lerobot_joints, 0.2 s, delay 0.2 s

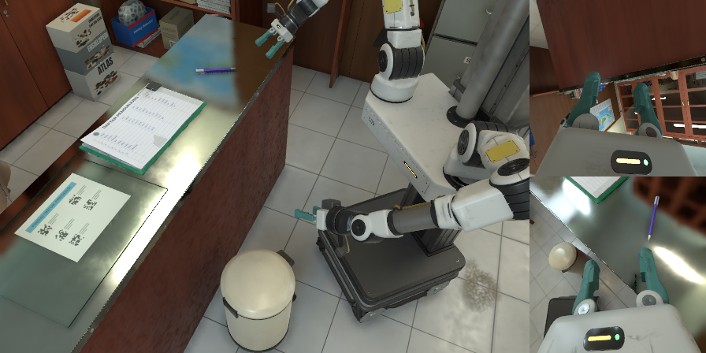R joints 101 27 36 118 -120 -42 -128, 342 -504 869, 79 7 -60, 14 -99 7, 56. L joints 58 56 52 124 54 20 10, 447 82 767, 34 -76 -55, 91 12 41, 48. Torso joints 518. Camera 783 608 1652, -24 -59 -77, -93 36 1
{"right_j1.pos": 101.5, "right_j2.pos": 26.8, "right_j3.pos": 35.9, "right_j4.pos": 117.9, "right_j5.pos": -119.7, "right_j6.pos": -41.9, "right_j7.pos": -128.1, "right_grip.pos": 78, "left_j1.pos": 58.4, "left_j2.pos": 56.5, "left_j3.pos": 51.5, "left_j4.pos": 123.9, "left_j5.pos": 53.6, "left_j6.pos": 20.1, "left_j7.pos": 9.6, "left_grip.pos": 67, "t1.pos": 518.1}

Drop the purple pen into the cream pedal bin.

{"right_j1.pos": 79.4, "right_j2.pos": 31.5, "right_j3.pos": 25.6, "right_j4.pos": 100.7, "right_j5.pos": -131.0, "right_j6.pos": -29.7, "right_j7.pos": -93.6, "right_grip.pos": 58, "left_j1.pos": 62.7, "left_j2.pos": 85.0, "left_j3.pos": 55.4, "left_j4.pos": 126.4, "left_j5.pos": 41.9, "left_j6.pos": -10.3, "left_j7.pos": -14.5, "left_grip.pos": 33, "t1.pos": 518.0}
